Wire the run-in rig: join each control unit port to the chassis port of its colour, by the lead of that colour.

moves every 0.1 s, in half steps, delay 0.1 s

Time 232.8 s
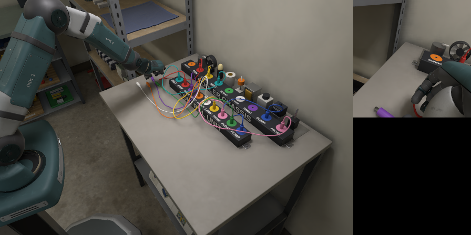C543 R461658493481590540587497549011t518529607i517566608m506543574e415550404

R483522535500494500500
R480534546500492500500
R480542546502492500500
R487538525502496500500
R497532503
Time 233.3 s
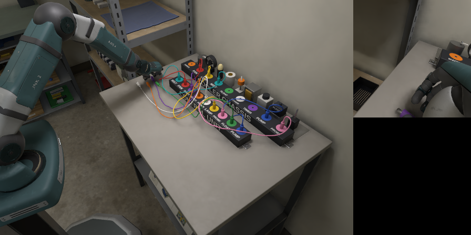C543 R456666502479590539585497553011t518529607i517566608m506543574e415557410

R505518487500502500500
R506510480
R505506485500502500500
R503504493
Rt498499501
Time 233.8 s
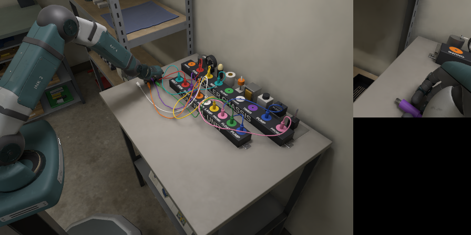C543 R457669500480590539585496552010t519529606i517566608m506543574e416559411

Rt498504501i501495500
hold
Ri501494500
Ri501495500
Rt499502500i500495500
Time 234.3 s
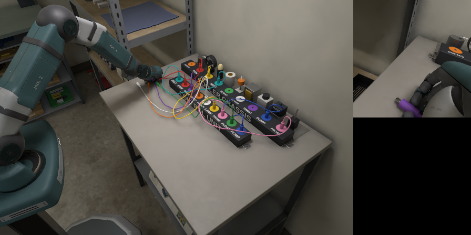C543 R457669500480590539585496552004t519533606i518560608m506543574e416559411

Ri500494500
Rt499501498i500496497m500500499
Rt500510494i502489492m500500497
Rt502517489i504484487
Rt502519490i504483488m500500497
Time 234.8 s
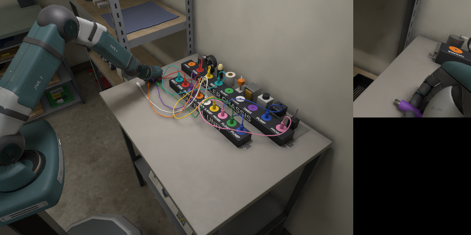C543 R457669500480590539585497552000t518534605i519556607m506543573e416559411

Rt502519490i504482488m500500497
Rt501515493i503484491m500500497
Rm500500497
Rt502517491i504483489m500500497
Rt502519489i504481486m500500497
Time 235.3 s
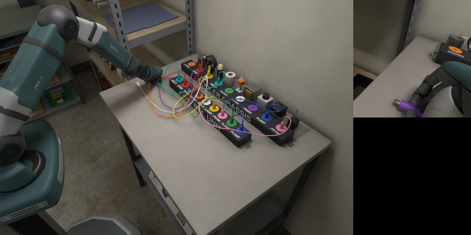C543 R457669499480590539585496552000t518535605i519556608m506543568e416559411

R500500500m500500497
R501486496500498498500i504481487m500500497
R501468494499496496500
R501450496497488488500t502515492i503484490m500501498
R502440498495480479500t502511494i503488492m500501498
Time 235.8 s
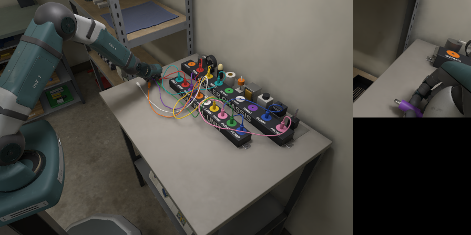C543 R458665499481591538584495554000t518535605i519556608m506543564e416556409

R502436500492476475500t501507497i501491495m500501498
R502436500492476473500m500501499
R500436500492474473500
R500436500491474471500
R500436500491476471500
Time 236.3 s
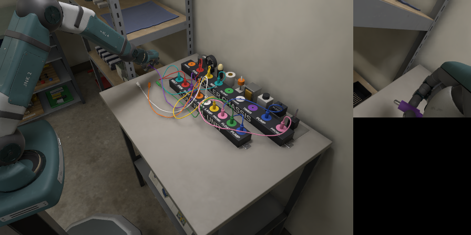C543 R459649498496595529568481571001t518535606i518556608m506545562e412547403

R502436500492476473500
R503438497491476471500
R507440496491478471500
R516444488491480471500
R527448482491480469500
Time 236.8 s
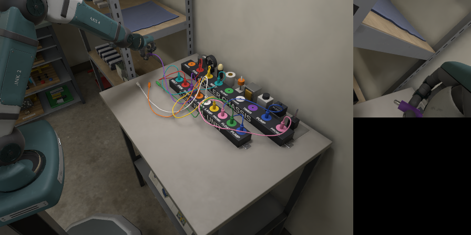C543 R461633497516596523545472585001t518535606i518556608m506545562e408540397

R544456469491484467500
R562466457489488468500
R578482447489494470500
R586492444490498474500
R591498440488500476500t501509495i502490493
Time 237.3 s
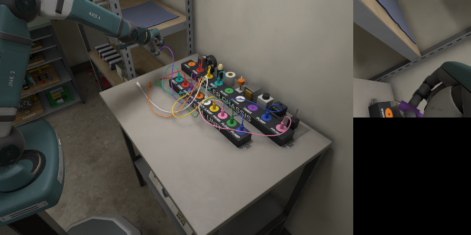C543 R476624487540590518527470592001t518535606i519556608m506545562e409535390

R593500438488502476500t501508496i502491494
R593500438488502476500
R591500439486502476500t502510495i503489493
R591498439486502476500t501508496i502491494
R593498438486502476500
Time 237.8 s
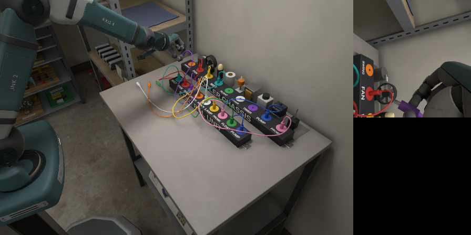C543 R500623472558581508522475594001t518535606i518556608m506545562e416536386

R593498438485502477500t501509496i502490494
R593500438483502477500t502511494i503488492
R593500438483502477500t501509496i502490494
R593500438483502477500t502511495i503488492
R591498439483502479500t502513493i503486490
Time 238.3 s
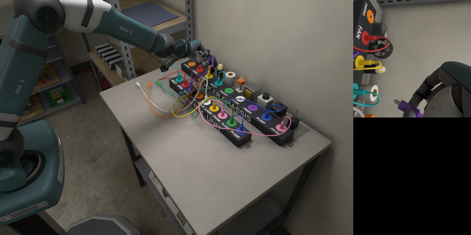C543 R524623456573568496519485597001t518535606i519556608m506545562e424540383

R591500439481502480500t502511495i503488492
R591500439481502480500t501508496i502491494
R591502439479502480500t501510495i502489493
R587510441480502482500t502512494i503487491
R580522445482502484500t501516492i502484490
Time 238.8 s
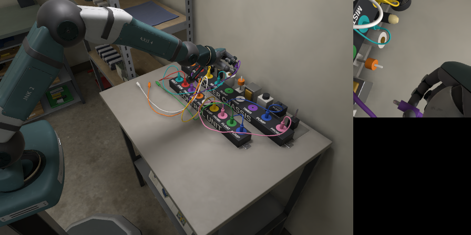C543 R548622440584552484519499598001t518535606i522556608m506545562e434547381

R569538454486502485500t502518490i500482488
R555550463489502488500t503520488i503480486
R541552472492502492500t503521487i504480485
R528546479495502495500t503518490i504483489
R516526488t502514493i503486492m500501499
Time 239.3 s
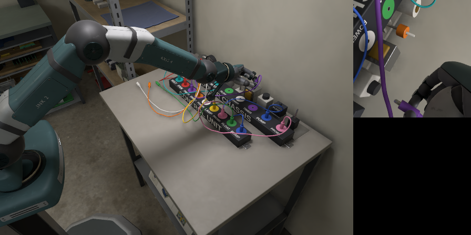C543 R563633430588541478521507598000t517535606i519555608m506545562e445558380

R505510495t501510495i502490494
Ri502489494
Rm500500501
hold
hold
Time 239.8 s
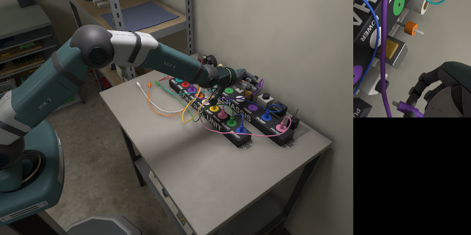C543 R565635429589541477521508597001t517535606i522555609m506546562e447561380

hold
hold
R500520502
R498542502500500498500
R498562502
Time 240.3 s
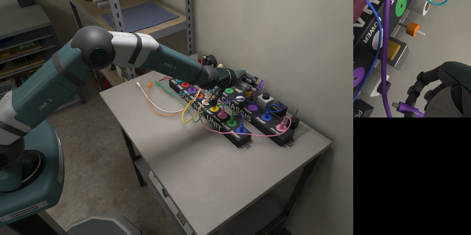C543 R565636429589541477521508597000t516535607i523554609m506546562e447562380

R498568500500498498500
R500558500
R500542500500500498500
R498524500
R498514500
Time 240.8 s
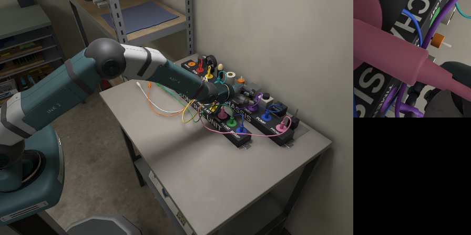C543 R565652429589539478521508598000t516535607i523554609m506546562e451570382

R496506499
R493504497
R491502496t503513494i498489493m500499500
R491504498
Rt504515492i499487491
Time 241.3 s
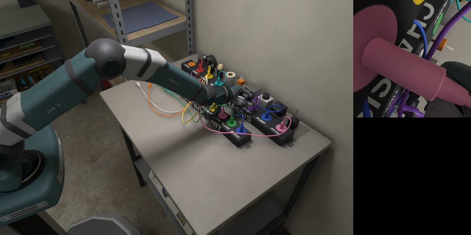C543 R563653429589539478521508598000t515535607i521554609m506545563e451570382

R498506500t504513493i501488492
R500508498t505515492i502486491
R499510494t505517490i503484489
R499510494t506519489i504482487
Rt506521487i504481485
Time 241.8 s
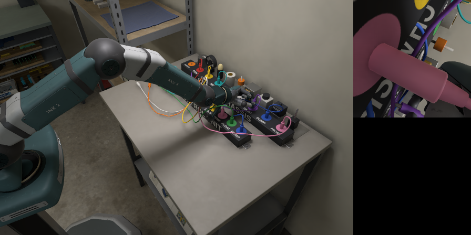C543 R563653428590539478521508598000t514535606i519555609m506545562e451570382

R499510496t506523486i505479484
hold
hold
R500502500t506522486
R500494502
R500484502
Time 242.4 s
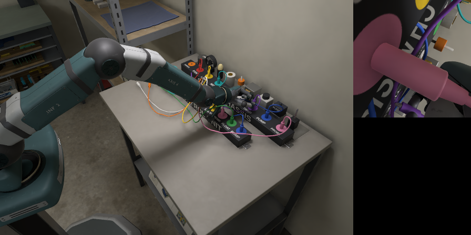C543 R562653428589539478521508598000t514535606i519555609m506545562e451570382

R500472502t506521487i505480485
R500466500t505517490i504483488m500501499
R500470500t504513493i503487491
R500482500t503511495i502489493
hold
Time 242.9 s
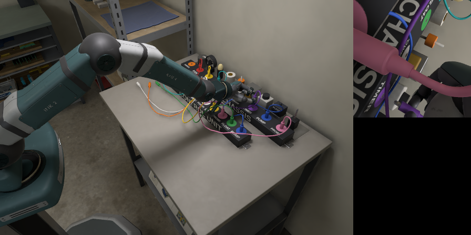C543 R562648428589539478521508598000t516535606i519555609m506545562e449566381

Rm500500501
hold
hold
hold
hold
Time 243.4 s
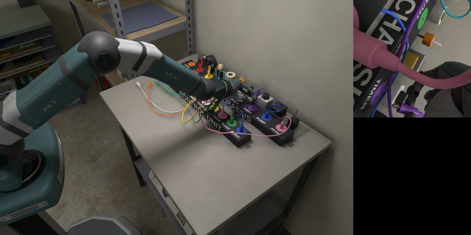C543 R562646429589539478521508598000t515535607i524554609m506546562e449565381

hold
R511518504
R520534508t504512493m500499500
R508536506
R486522503500498500500
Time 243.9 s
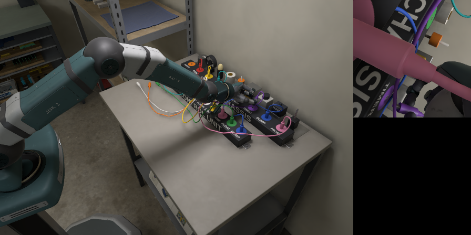C543 R565651429589539478521508597000t515535607i524554609m506545563e451569382

R469508501
R463502500500498500500
R463500498500498500500
R467496497500498500500
R484480500
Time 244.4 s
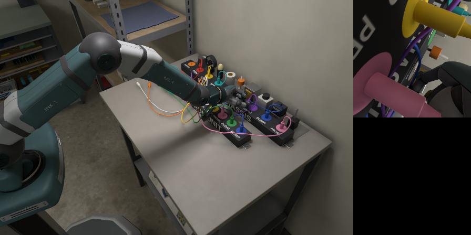C543 R557653429590539479519508598000t516535607i524554609m506545562e449567383

R508466500
R540472503500502500500
R559494505
R550520505500502500500t503513493i497489493
R527532502
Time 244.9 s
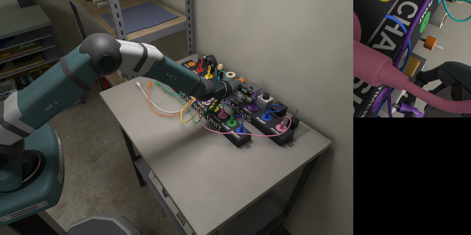C543 R564649430589539478520508598000t516535607i524554609m506545562e449567382

R508526500t503515491i498487491
R500514500500500500500t503512494i499489493
R496506499
R489504498t503511494
R489504496t504514493i500487491
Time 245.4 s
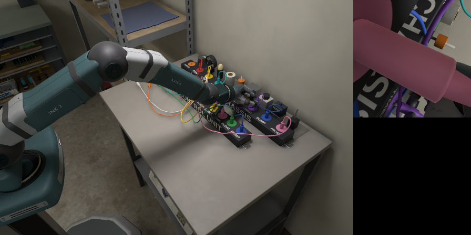C543 R566653430589539478520508598000t515535607i521555609m506545562e452573383

R489504496t504513493i500487492
Ri500487491
R494506499t504516491i502484489
R495506497t504518489i504482487
R494506493t505520488i504481485
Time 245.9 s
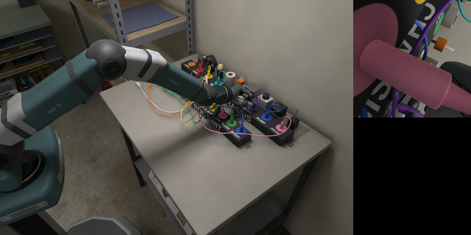C543 R564654430590539478520508598000t514535607i519555609m506545562e451571383

R495506489t505522486i504479483
R495508489i505478482
Rt505522486
hold
hold
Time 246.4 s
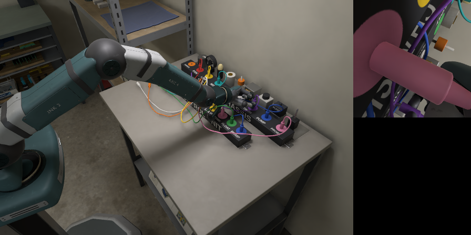C543 R563653429590538478521507598000t515536607i518555609m506545562e451571382

hold
R497502497
R500494500
R500484500
R498474500
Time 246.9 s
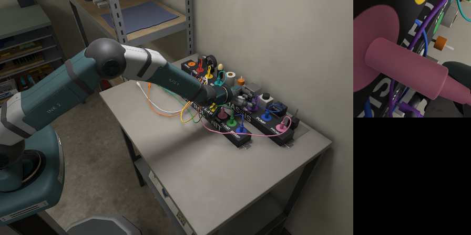C543 R563653429589539478521508597000t516535607i519555609m506545562e451570382

R498468500t503520488i505479483
R500470500t501516491i504482487m500501499
R500482500t500512494i503485490
Rt501510495i503487491
Rt501510495
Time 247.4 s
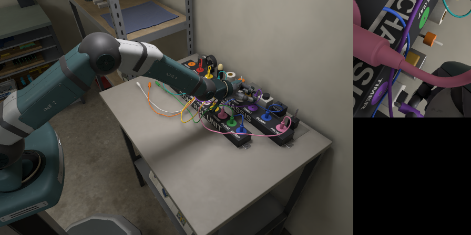C543 R563647429589539478521508598000t514535607i519555609m506546562e449566381

Rm500499501
hold
hold
hold
hold
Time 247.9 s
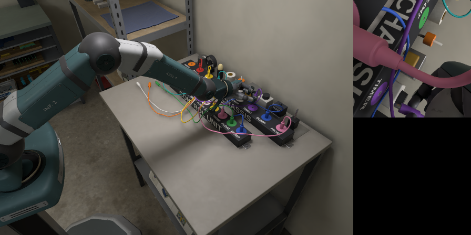C543 R563647429589539478521508598000t514535607i519555609m506545562e449566381

hold
R509518502
R513536505
R501536506
R482520502
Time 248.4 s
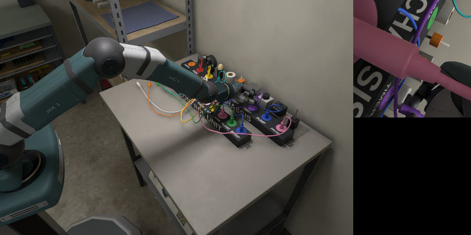C543 R565651429589539478521508597000t513535607i519555609m506545562e451570382

R467506499500498500500
R465502498500498500500
R465500498500498500500
R467496497500498500500
R485478499
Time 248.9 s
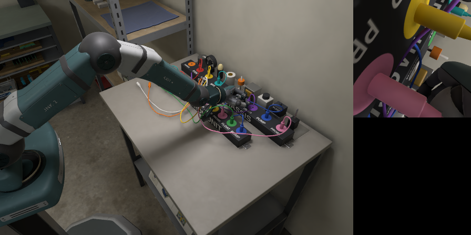C543 R556653429590539479519508598000t513535607i519555609m506545562e449566383

R510466500
R541474501500502500500
R558496503500504500500
R550520503t502512495i503486490
R527530500t502514493i503484488
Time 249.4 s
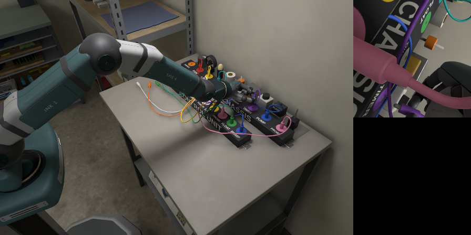C543 R564649430589539478520508598000t513535607i519555609m506545562e449567382

R506524501t503516492i504482486
R500516500t506514493i502487492
R496508501t507512494i502489493
R491504498
R489502496
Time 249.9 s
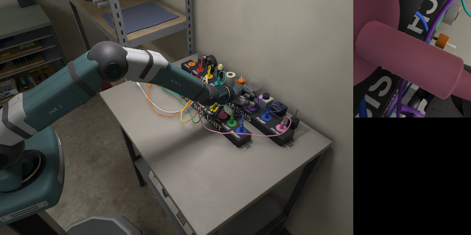C543 R565653429590539478521508598000t514534607i518554609m506545562e452572383

R491506496t505515492i503487491
R493508497t505517491i504485489
R494510499t505519489i504483487
R493510497t505521488i504481486
R494510493t506523486i505479484
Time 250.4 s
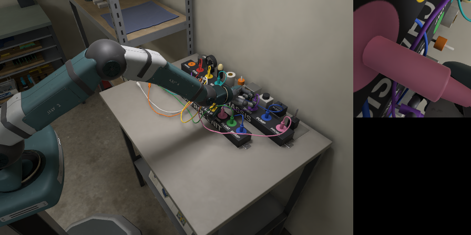C543 R564653429590538478521508598000t514535607i519555609m506545562e451571382

R494510491t506523485i505479483
R494510491
R494510491
hold
R497510495498500502500
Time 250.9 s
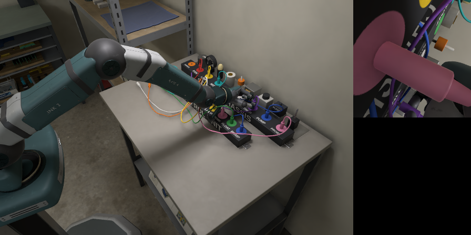C543 R563653428590538478521507598000t516536607i518556610m506545562e451570382

hold
hold
R495514495
R495518495
R494522493
R494526493
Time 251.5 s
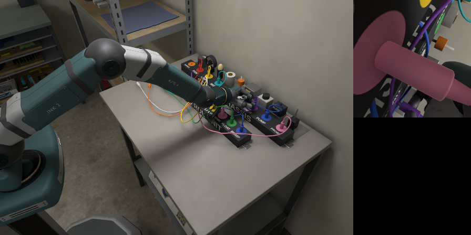C543 R563654428590538478521507597000t516536607i518556610m506545562e451570382

R495526495t504521486i506477482
R495530495
R497532495
R496534493
R497528495
